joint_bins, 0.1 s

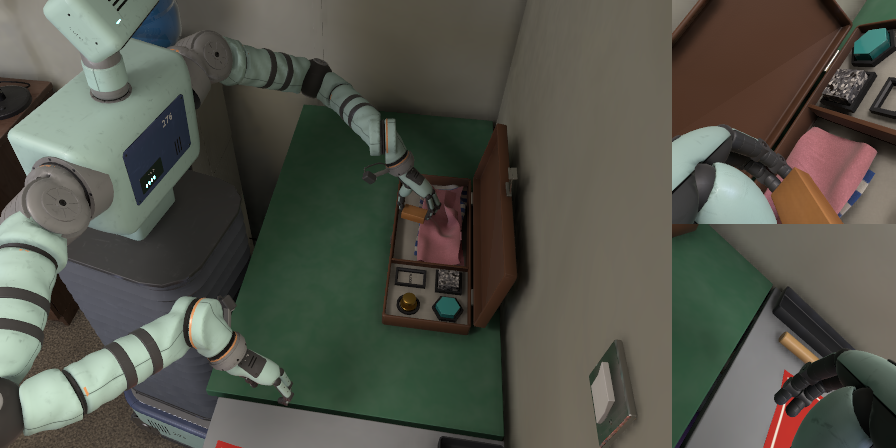R joints 50 80 -66 134 54 -77 104, 414 -259 122, 0 0 -100, 100 -3 0, 44, tips 13 11 104, 18 68 105, 3 68 105. L joints 37 54 -36 103 60 -79 65, 538 263 98, 0 0 -100, -100 6 0, 49, tips 13 -5 104, 18 -67 105, 3 -67 106. Torso joints 268. Base. Camera 689 -607 1025, -25 62 -75, 93 36 -2

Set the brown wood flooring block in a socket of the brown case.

128 128 128 128 128 128 128 140 128 128 128 128 128 128 128 128 128 136 114 123 123 123 112 145 108 128 128 128 128 128 128 128 128 128 128 128 128 128
